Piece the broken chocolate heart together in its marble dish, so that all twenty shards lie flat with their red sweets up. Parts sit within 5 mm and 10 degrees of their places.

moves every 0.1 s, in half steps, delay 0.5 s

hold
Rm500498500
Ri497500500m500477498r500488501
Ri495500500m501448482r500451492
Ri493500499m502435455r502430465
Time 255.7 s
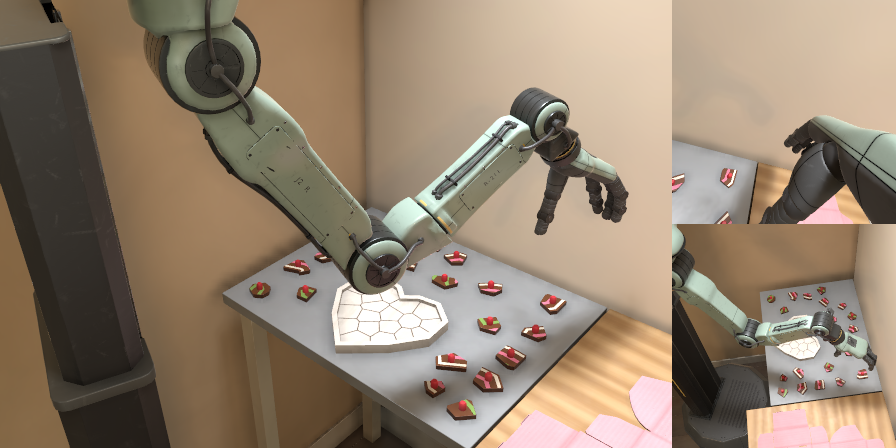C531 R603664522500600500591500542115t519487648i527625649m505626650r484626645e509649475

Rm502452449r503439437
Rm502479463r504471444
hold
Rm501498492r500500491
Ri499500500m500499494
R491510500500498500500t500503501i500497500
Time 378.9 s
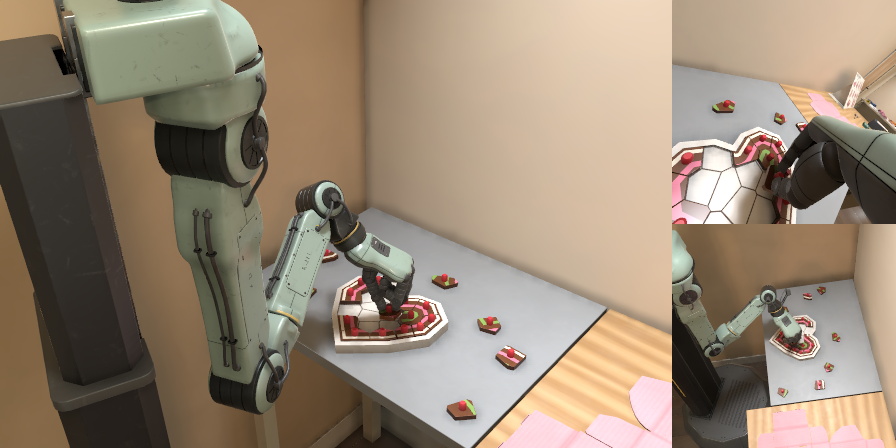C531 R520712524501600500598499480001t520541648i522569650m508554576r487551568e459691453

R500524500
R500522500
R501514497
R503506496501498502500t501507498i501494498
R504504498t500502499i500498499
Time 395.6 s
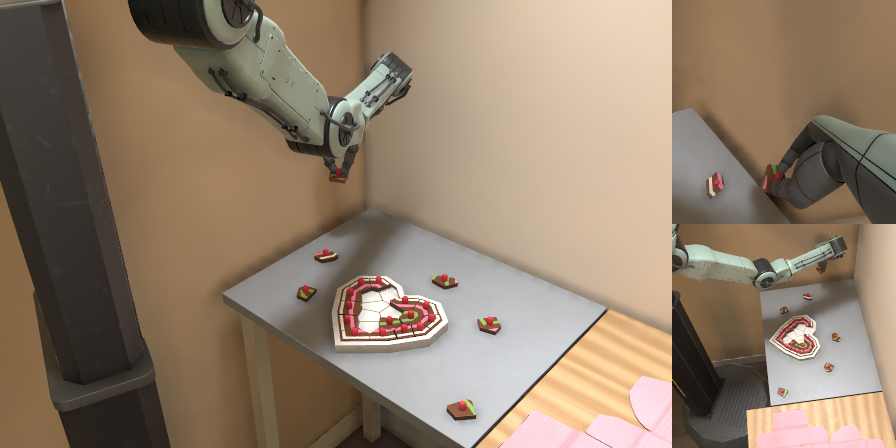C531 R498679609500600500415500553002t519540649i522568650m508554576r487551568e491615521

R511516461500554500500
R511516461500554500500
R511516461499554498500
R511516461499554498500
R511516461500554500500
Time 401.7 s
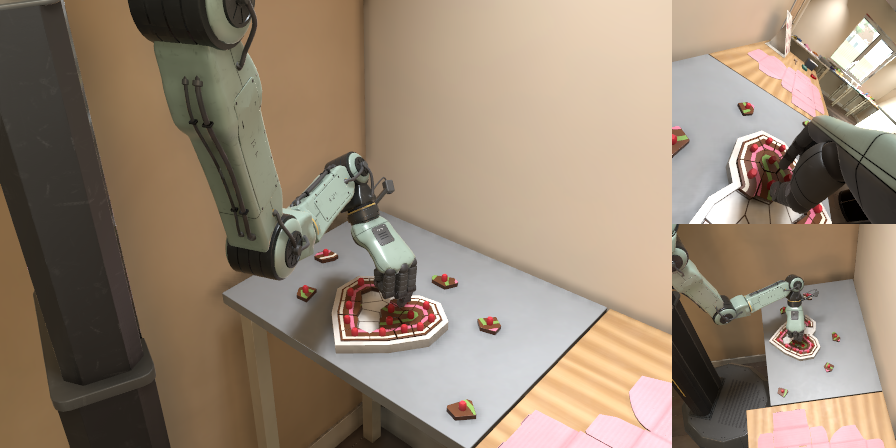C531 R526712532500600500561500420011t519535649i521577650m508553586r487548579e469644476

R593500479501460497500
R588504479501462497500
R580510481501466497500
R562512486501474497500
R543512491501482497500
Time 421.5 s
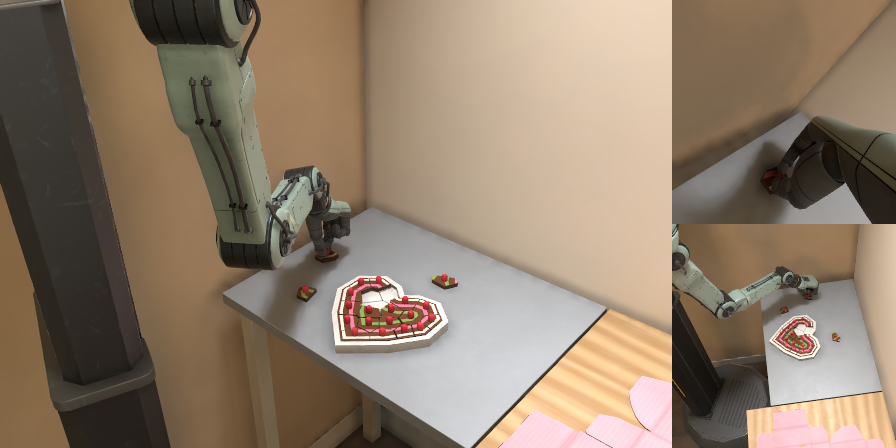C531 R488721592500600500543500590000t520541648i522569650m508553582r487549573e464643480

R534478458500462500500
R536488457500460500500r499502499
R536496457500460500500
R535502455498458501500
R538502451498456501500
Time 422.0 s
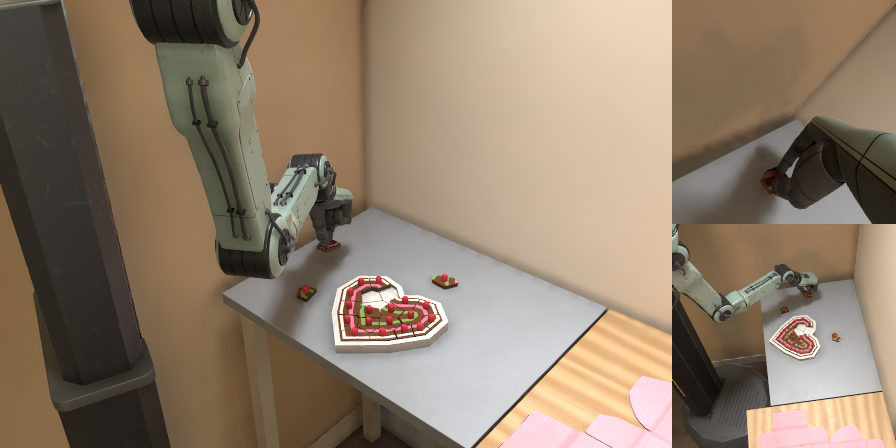C531 R492711588500600500530500595000t520541648i522569650m508553577r487550569e465645474

R541500449500454500500
R544500446500450500500
R546500445498448501500
R548500444497446499500
R547502442497446499500
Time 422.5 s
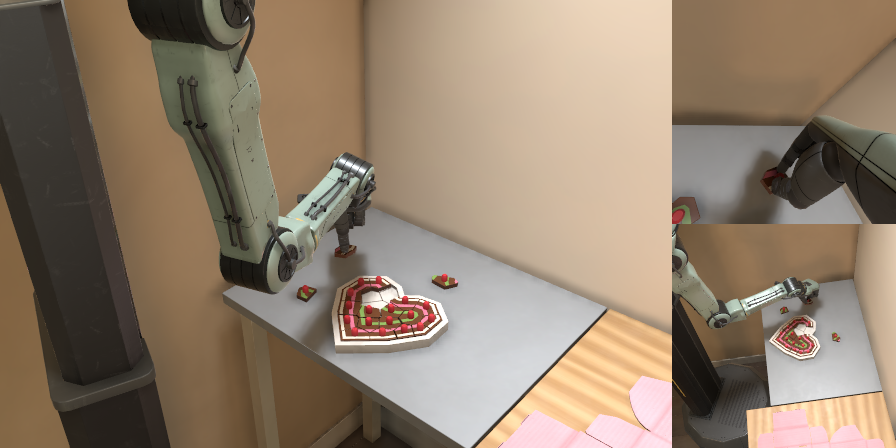C531 R500709577500600500496500600001t520541648i522569650m508554576r486552568e468645470

R544504446497450499500
R540508450497456499500
R530512462496466500500
R520514474496476500500
R511510487497486499500
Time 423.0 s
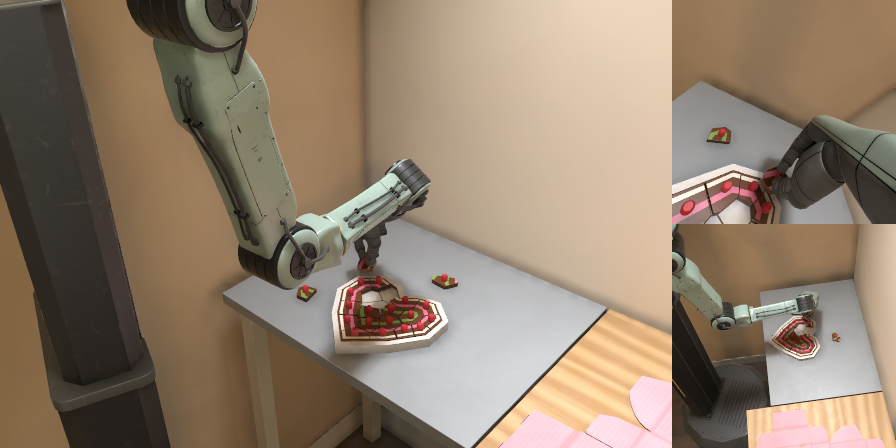C531 R513709560500600501446499584001t520541648i522569650m508554576r486552568e478643474

R504506495
hold
R501500497
hold
R500500500
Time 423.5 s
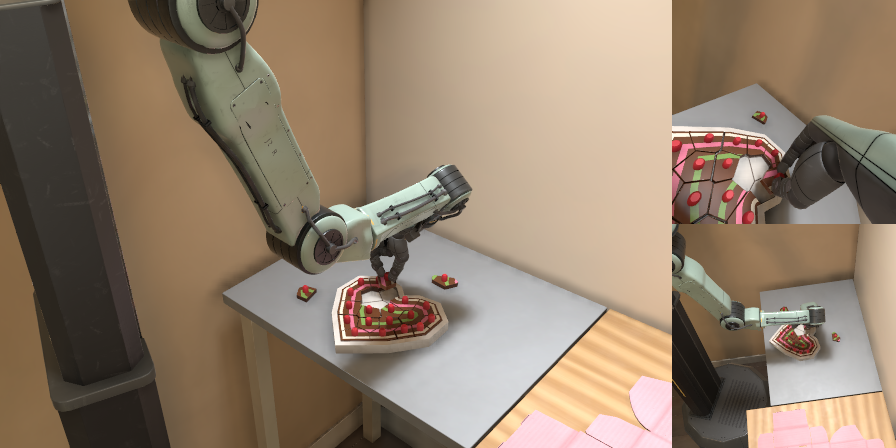C531 R522712550500600501421499562001t520541648i522569650m508554576r486552568e486640478

hold
hold
R500512500
R501522497
R501524497
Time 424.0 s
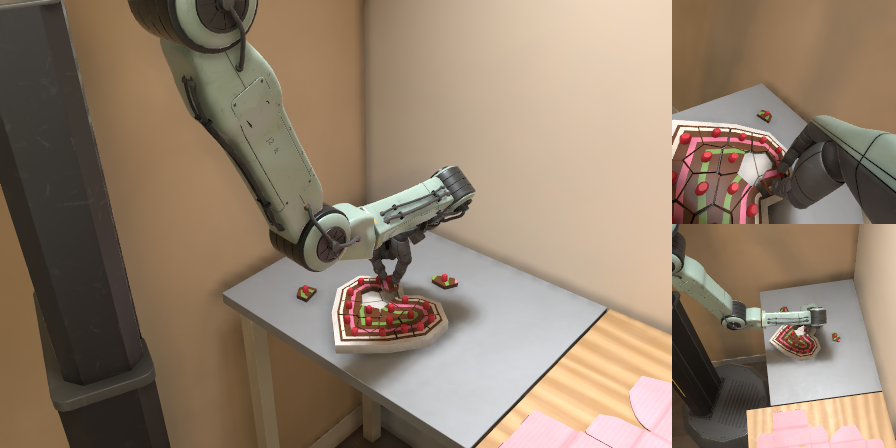C531 R522712549500600500421500561001t520541648i522569650m508554576r486552568e487640478

R500520500
hold
R500502500
hold
hold
R501502502500498500500
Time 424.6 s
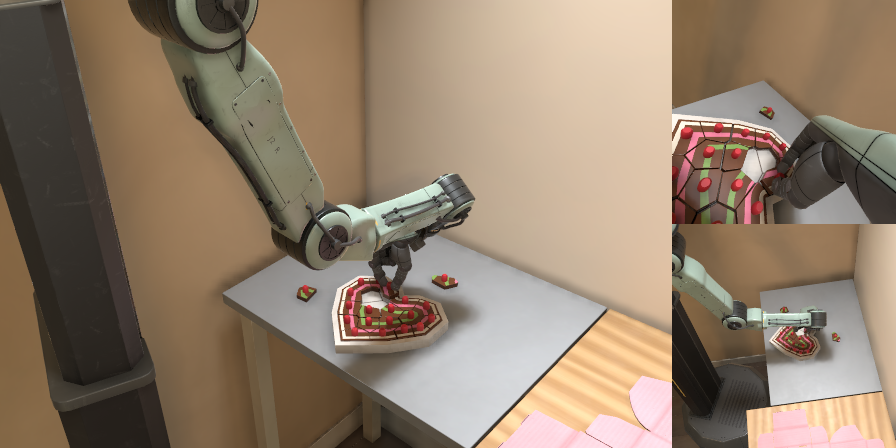C531 R522717549500600500421500561001t520541648i522569650m508554576r486552568e488640479

R501504502500496500500t500507498i501494498
R501504502t500502499i500498499
Rt500499500i500501500
hold
R500496500t500499500i500501500
Ri500501500
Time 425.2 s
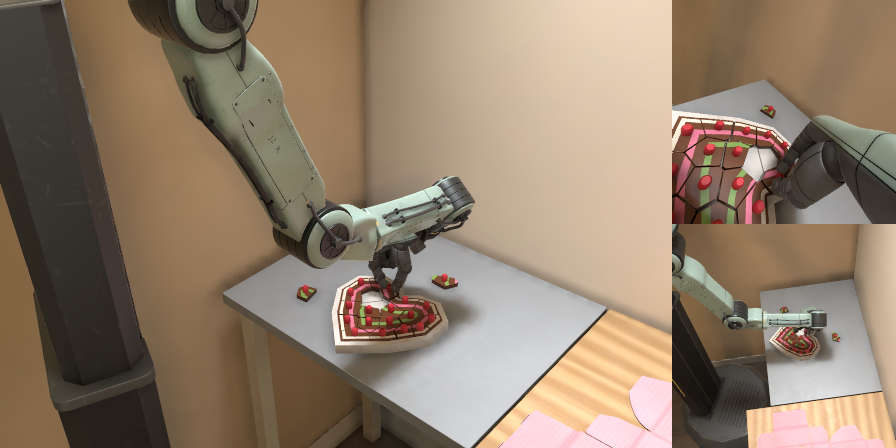C531 R522718549500600500420500560001t519541648i522569650m508554576r486552568e488639479

Rt500497500i499503500
Rt500496500i499504500m500500501r500500501
Ri499505500m500499506r500498505
R500498500m500499505r500499506
R500482500m500499509r500499506
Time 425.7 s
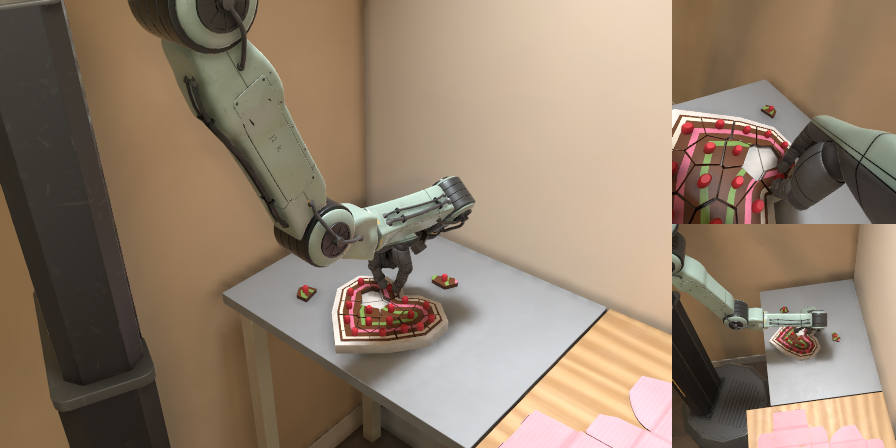C531 R522717550500600500420500560004t519540648i522571650m508554576r486552568e488639479

R498468501i500501500m500500505r501499506
R485472501500508500500m500501505r501498505
R469484505500518500500m500500503r501498504
R448492509500528500500m500500503
R430498513500538500500
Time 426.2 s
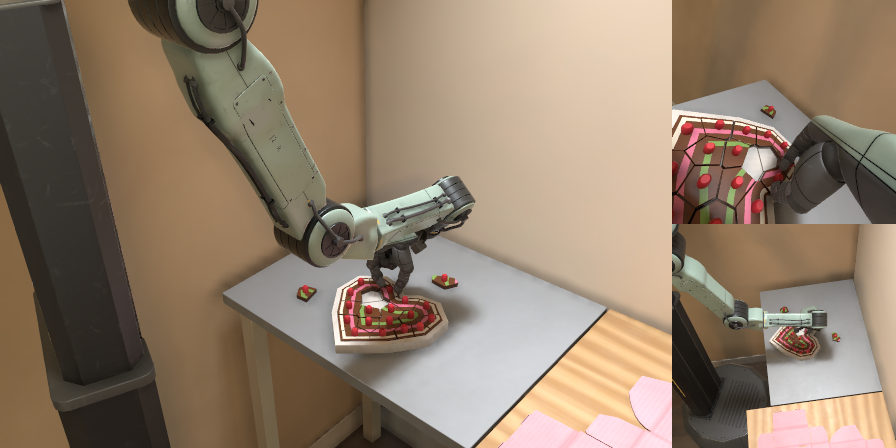C531 R522717550500600500420500560010t519536648i521576650m508553580r486551573e488639479

R421502513500546500500m500500502
R419500513501548502500m500500502
R417500513501548502500
R419502513502546499500
R423506512502544499500
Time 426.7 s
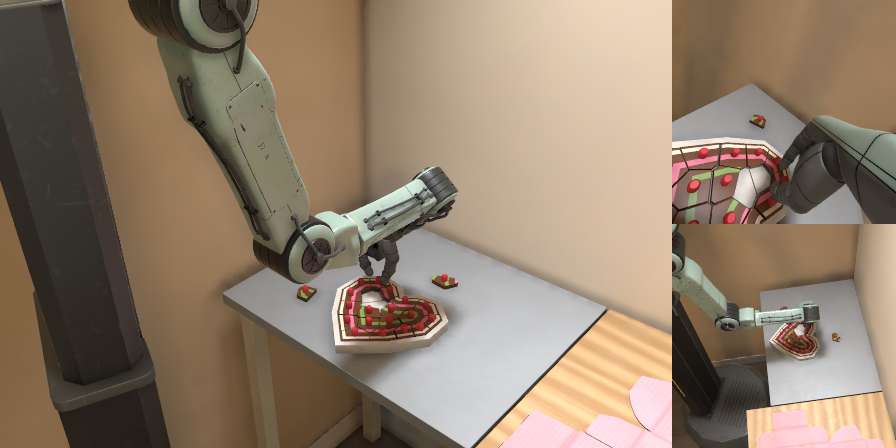C531 R512711552501600500434501575010t519536648i521577650m508553588r487548579e476644471

R431510511503540501500
R446512510503532501500
R463514508503522501500
R479512504501512502500
R492508502500504500500
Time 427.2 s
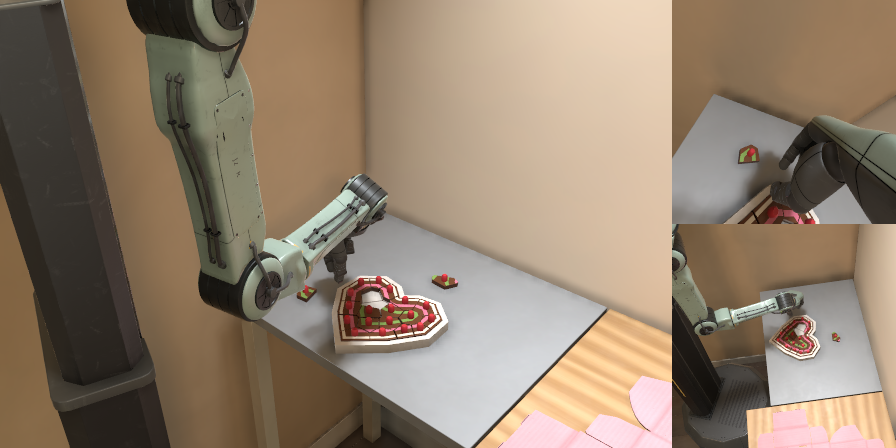C531 R490712555500600499473501596010t519536648i521577650m508553589r487548579e460647454

hold
hold
hold
R486516498
R476532497t500501500i500499500
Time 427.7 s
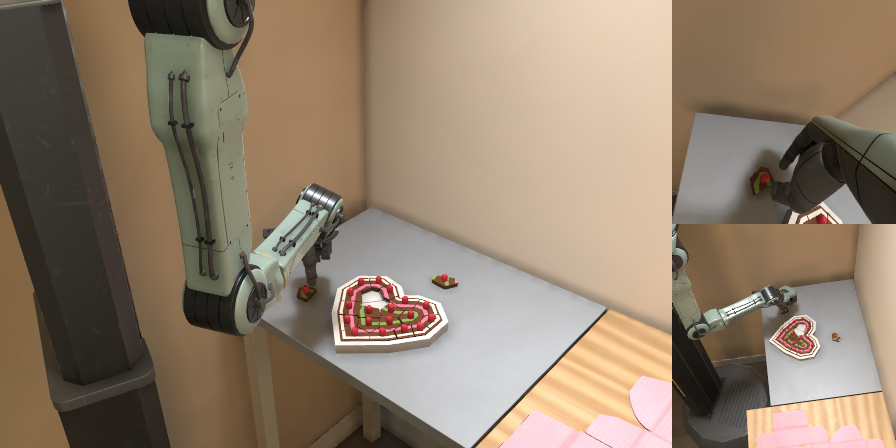C531 R481715557500600500491500600010t519536648i521577650m508553589r487548579e457647448

R481532498t500504500i500496500
R494524501
R500512500i500496500
R500504500t500503500i500495500
Rt500503500
Ri500495500
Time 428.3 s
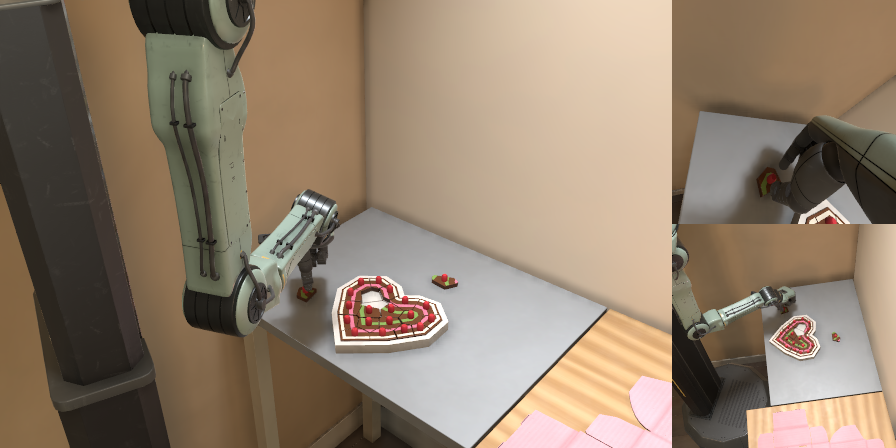C531 R478718557500600500491500600010t519536648i521577650m508553589r487548579e457647447

Rt500499500i500499500
Rt501503499i501495498m500500499
Rt501507498i501492497m500500496r500500497
R502496499t501510497i501491497r500500496
R502488499m500500496
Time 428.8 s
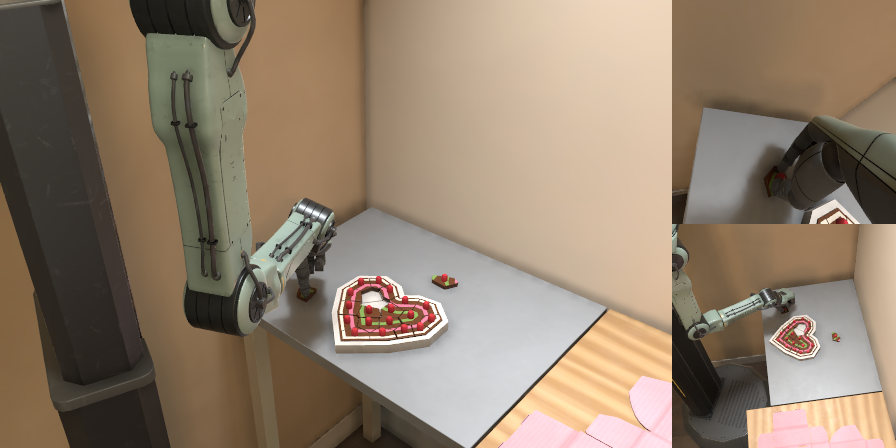C531 R477722557500600500491500600002t519541648i521571650m508553590r487548579e458647448

R500476500t501510497m500500496r500500497
R502466499500502500500m500500496r500500497
R512462496500510500500m500500496r500500497
R524462494500518500500m500500496r500500497
R542466490500530500500r500501497
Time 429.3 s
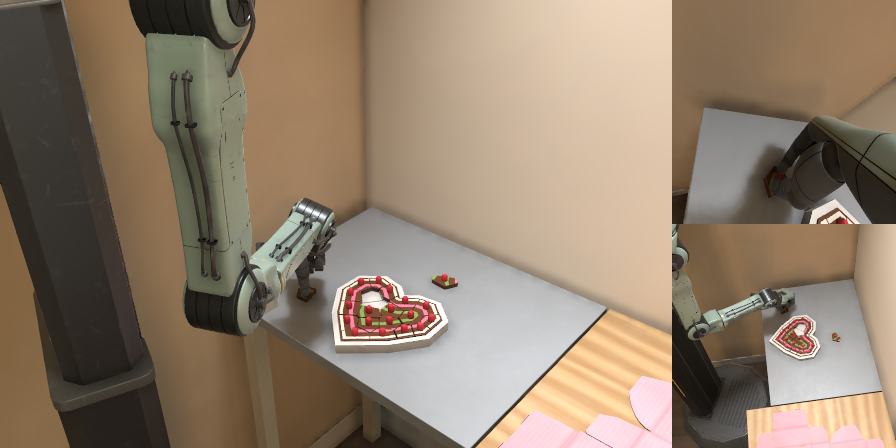C531 R477722557500600500491500600001t519541648i522568650m508553586r487548577e457647448

R558472486500542500500m500500497r500501497
R566484484500546500500m500500497
R570496484500548500500m500501497r499501498
R570500484499550498500
R568502483499550498500
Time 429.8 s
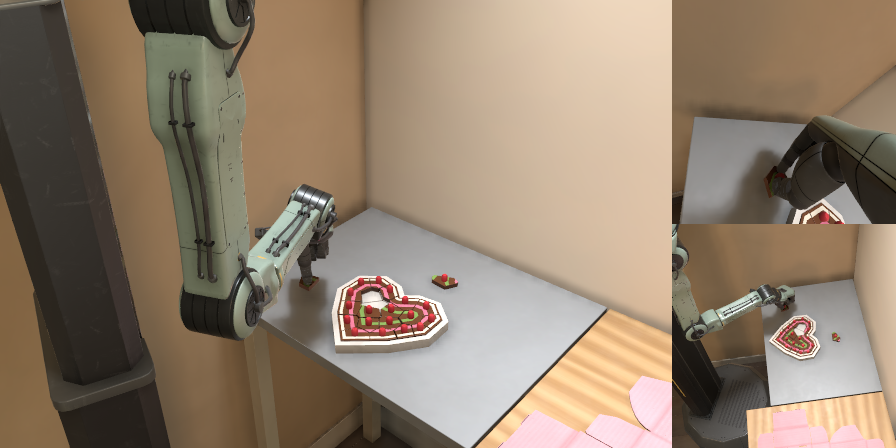C531 R481712556500600500501500600000t519542648i522569650m508553580r487548572e456646445

R564504485499546498500r500502499
R560508485499542498500
R546510490499534498500
R532512492499524498500
R518510495499512498500
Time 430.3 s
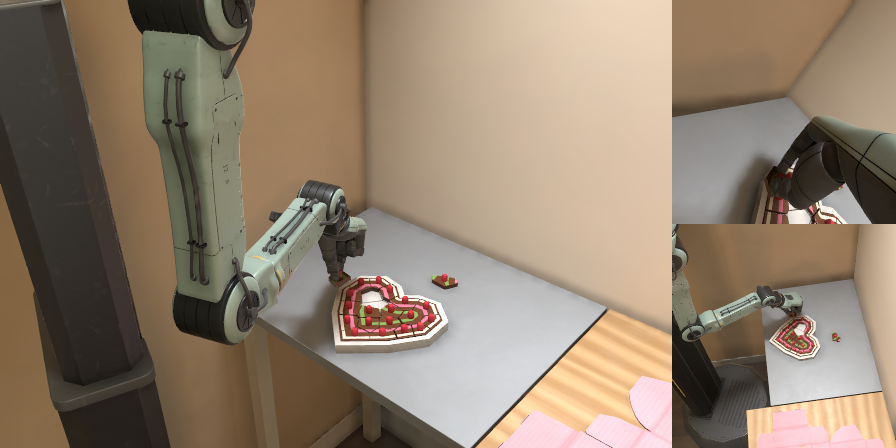C531 R499709551499600500545500589001t519542648i522569650m508554576r486550568e455646444

R508506498499504498500
R503502501
hold
hold
R500512500499506498500
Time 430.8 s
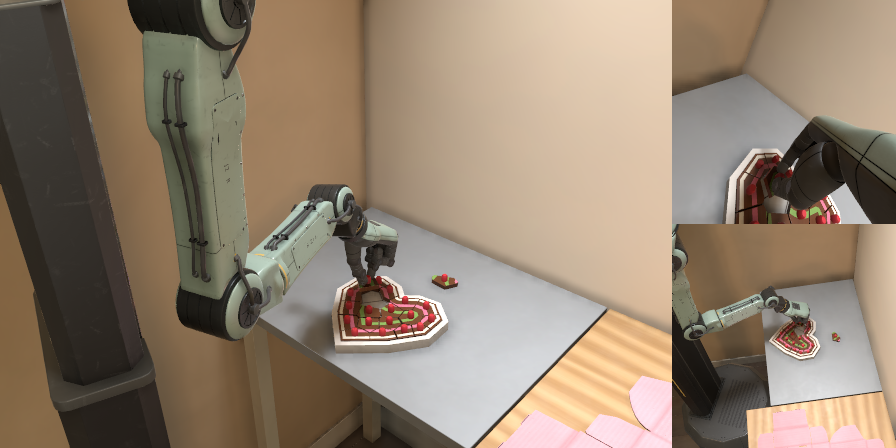C531 R512711548499600500570500572001t519542648i522569650m508554576r486552567e456646446

R501522502499512498500
R501524502500508500500
R500520500
R499512498
hold
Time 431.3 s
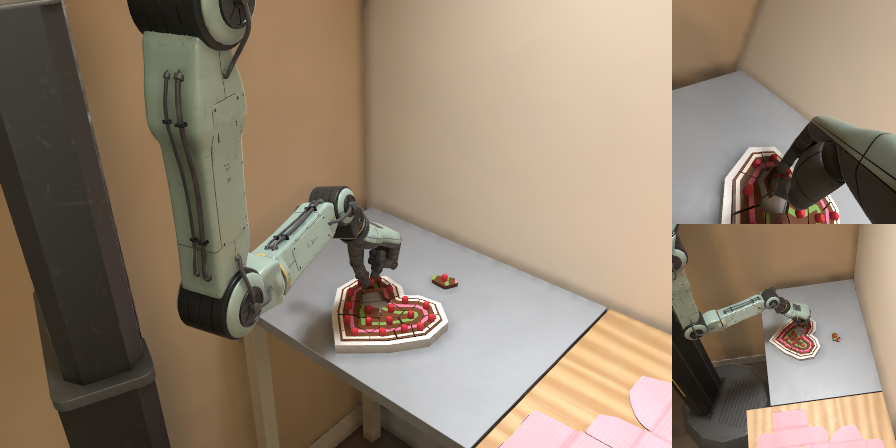C531 R513712548500600500571500570001t519542648i522569650m508554576r486552567e456647447

hold
R499502503
R499504507500498500500t501507498i501493498
R498504505t500502499i500498499
R499502503500498500500t500499500i500501500
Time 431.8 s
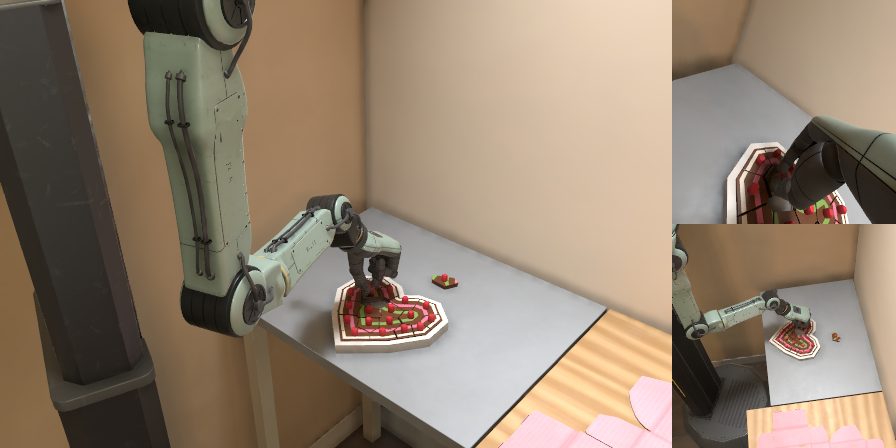C531 R513717548500600500575500566001t519542648i522569650m508554576r486552567e457647448

R500500500
R502496499t500499500i500501500
Ri500501500
Rt500497500i499503500
Rt500497500i499504500m500500501r500500501
Ri499505500m500501504r500498505
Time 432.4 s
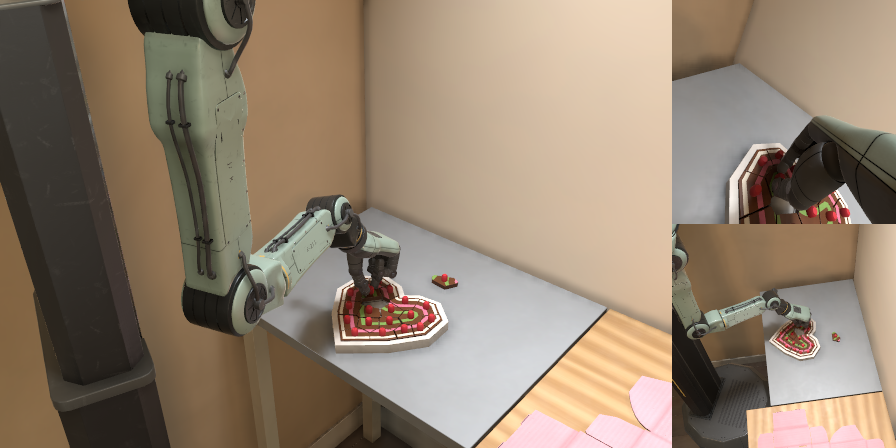C531 R512718549500600500574500568003t519540648i521570650m508554576r486552567e457647448

R500496500m500500505r500497508
R500482500t501499500m500499505r500497508
R503470501500502500500t501499501i500501500m499498509r500499506
R515472503500508500500r500500504
R536482509500516500500r500500503
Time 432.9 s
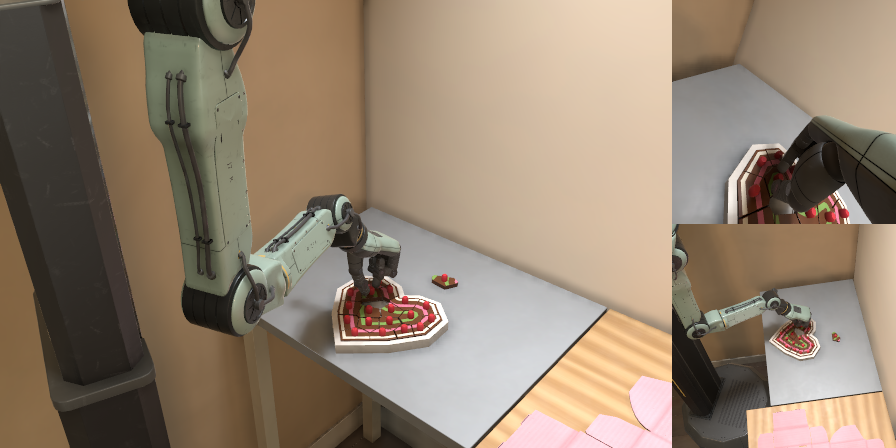C531 R513717549500600500574500568007t519538648i521573650m508554576r486552568e457647448

R566492518500528500500m500500503
R587498525500540500500
R597500527500546500500
R601502527499546498500
R598504524499544498500
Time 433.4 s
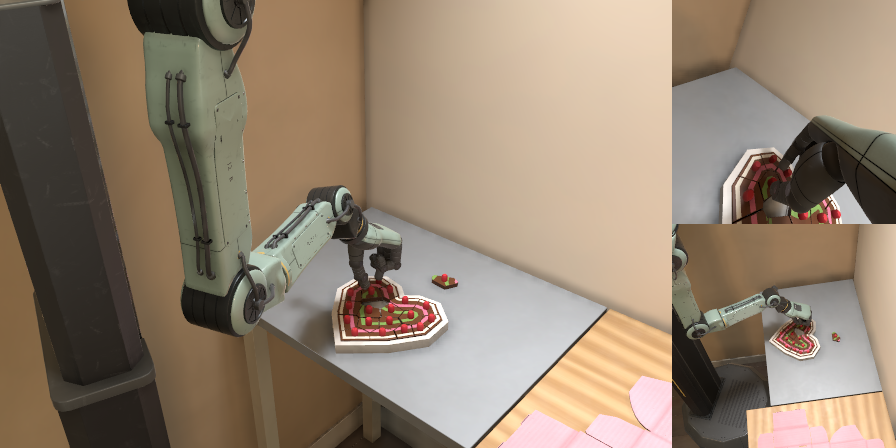C531 R514712549500600500576500566010t520536649i521577650m508552587r486549578e457647449

R587508520499540498500
R567512517499532498500
R547512512499522498500
R526508507499512498500
R511504503
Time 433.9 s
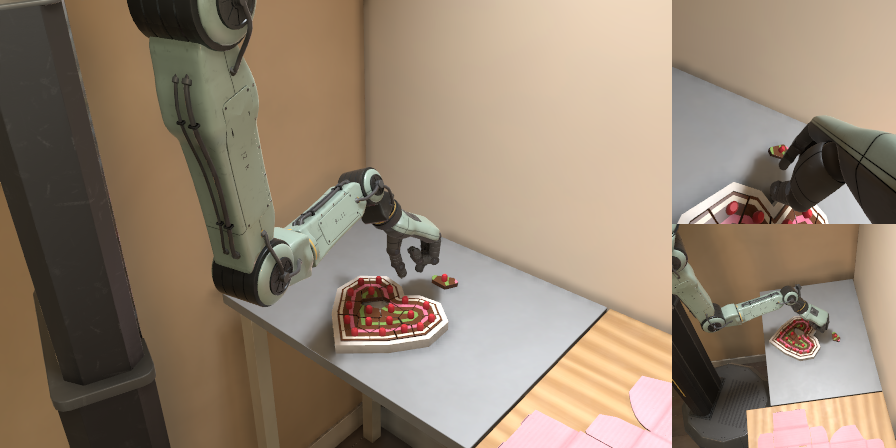C531 R540712556500600500595500531010t520536649i521577650m508552589r486548579e470645471

R503502501
hold
hold
R499518512500502500500
R500534522t500503500i500499500
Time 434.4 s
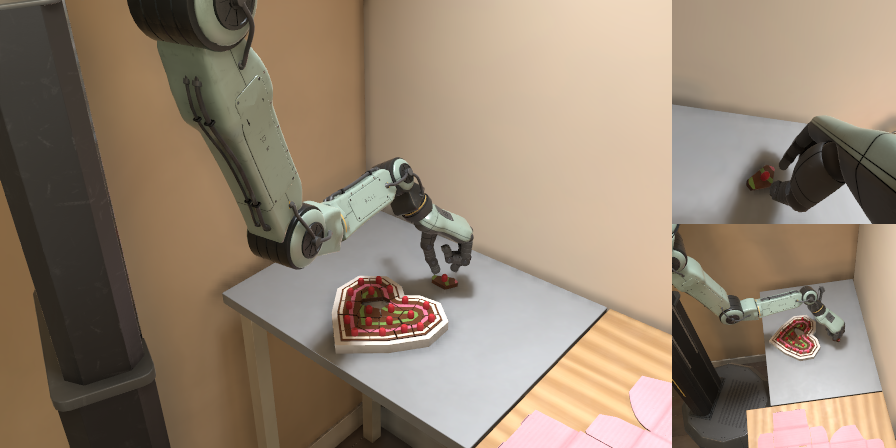C531 R553715560500600500600500509010t520536649i521577650m508552589r486548579e478641481

R500532518t500506500i500495500
R501522506
R502512499t500506500i501495500
R501504497t500505500i501495500
Rt500501500i500499500
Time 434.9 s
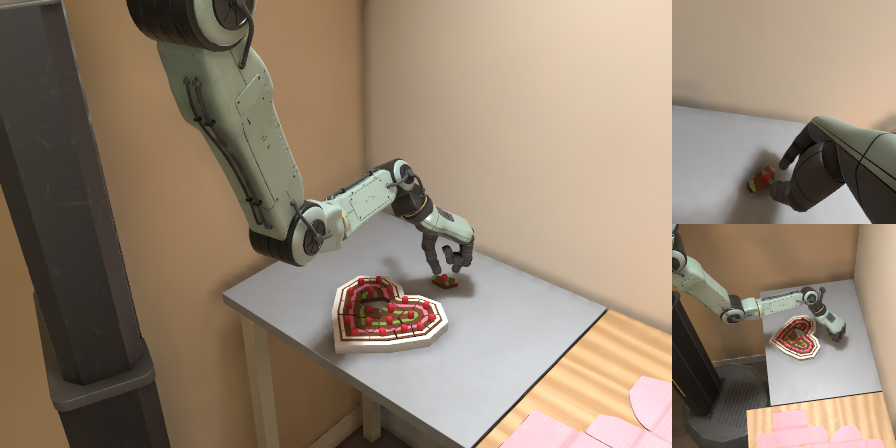C531 R554718561500600500600500508009t520536649i521577650m508552589r486548579e479640485

R500502500t500504498i500496498m500500499
Rt500508497i501492497m500500497r500500497
Rt501511496i502490496m500500496r500500496
Rt501510497i502491497m500500496
R500496500m500500496r500500497
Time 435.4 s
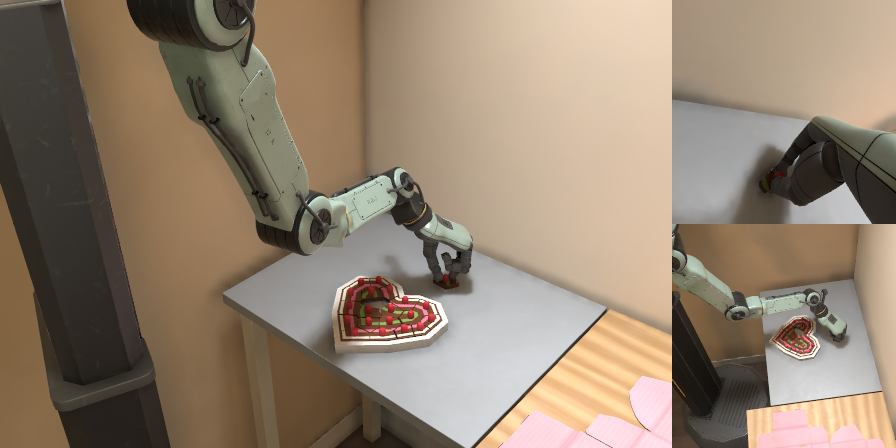C531 R554722563500600500600500508001t520542649i522572651m508552590r486548579e480639486

R500488500m500500496r500500497
R500476500m500500496r500500497
R497466499500498500500m500500496r500501497
R486462491500494500500m500500496r500501497
R471462483500490500500
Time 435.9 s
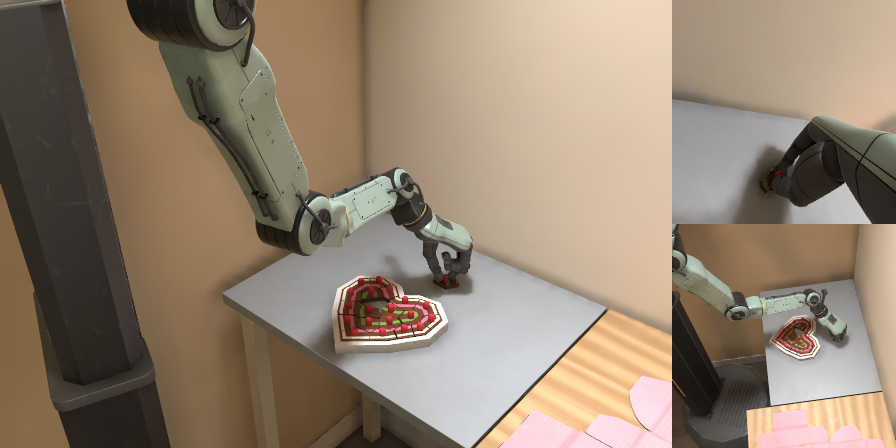C531 R554722563500600500600500508000t520543648i522571650m508552585r486548576e480639486

R452466473500484500500m500500497r500501497
R436472463500480500500
R426484457500476500500m500501498r500501498
R422496457500474500500
R422502457501474502500t502509497m500501499r500501499
